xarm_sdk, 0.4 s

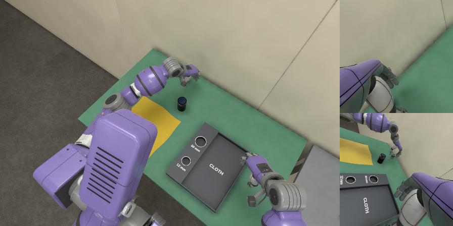R 461 -292 243, 0 0 -100, 71 70 0, 58, tips 15 10 124, 21 83 125, 4 83 125, -12 84 122. L 759 148 86, 4 -1 -100, -97 25 -5, 53, tips 15 -13 124, 21 -81 125, 4 -81 125, -12 -82 122. Base. Camera 164 -185 1041, 36 29 -89, 61 -79 -1
right.set_servo_cartesian([461.0, -291.9, 242.6, -179.9, 0.0, 134.8])
right.set_gripper_position(510)
right.move_thumb(14.5, 10.5, 124.2)
right.move_index(21.0, 83.0, 125.4)
right.move_middle(4.1, 83.2, 125.3)
right.move_ring(-12.4, 83.8, 121.7)
left.set_servo_cartesian([759.0, 148.1, 85.6, -177.4, -0.1, -104.5])
left.set_gripper_position(474)
left.move_thumb(15.1, -12.9, 124.3)
left.move_index(20.9, -81.3, 125.2)
left.move_middle(4.1, -81.5, 125.3)
left.move_ring(-12.4, -82.1, 121.6)
base.move(0.0, 0.0, 0.0)

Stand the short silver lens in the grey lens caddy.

right.set_servo_cartesian([461.1, -291.9, 242.5, -179.9, 0.0, 134.8])
right.set_gripper_position(511)
right.move_thumb(14.7, 10.1, 124.3)
right.move_index(20.9, 82.9, 125.7)
right.move_ring(-12.4, 83.6, 121.7)
left.set_servo_cartesian([797.2, 192.2, 94.8, -172.7, -0.3, -92.6])
left.move_thumb(14.5, -12.7, 123.8)
left.move_middle(4.1, -81.3, 125.8)
left.move_ring(-12.4, -82.2, 121.6)
base.move(-0.1, 0.2, 0.0)
